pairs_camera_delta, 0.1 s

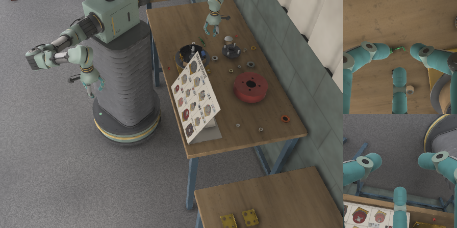R -386 -116 1656, 0 61 79, 4 -79 61, 50, tips 0 -33 147, 29 16 147, -28 17 147. L 267 -528 2164, 2 59 80, 48 70 -53, 29, tips 0 23 147, 19 -11 146, -19 -12 146. Base. Camera 1518, 0 -61 -80

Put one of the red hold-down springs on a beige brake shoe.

R: position x=+0 y=+0 z=+0 rotation rx=+0.0 ry=-0.1 rz=+0.0 grip=+1 thumb thumb_x=+0 thumb_y=+0 thumb_z=+0 index index_x=+0 index_y=+0 index_z=+0 middle middle_x=+1 middle_y=+0 middle_z=+0 | L: position x=+58 y=-21 z=+27 rotation rx=-0.4 ry=-1.1 rz=-1.0 grip=+1 thumb thumb_x=+0 thumb_y=+0 thumb_z=+0 index index_x=+0 index_y=+0 index_z=+0 middle middle_x=+0 middle_y=+0 middle_z=-1 | base forward=+0 left=+0 turn_left=+0.0
